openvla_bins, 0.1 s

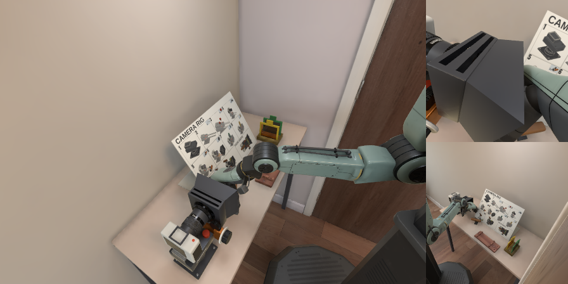R 29 215 724, -3 88 47, -80 -31 52, 102, tips 19 -5 148, 27 117 150, 5 116 150, -16 117 145. Base. Camera 704, -10 -77 -63

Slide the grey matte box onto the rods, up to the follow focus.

126 130 126 128 128 128 225 128 128 128 128 128 128 128 128 128 128 128 128 128 128 128
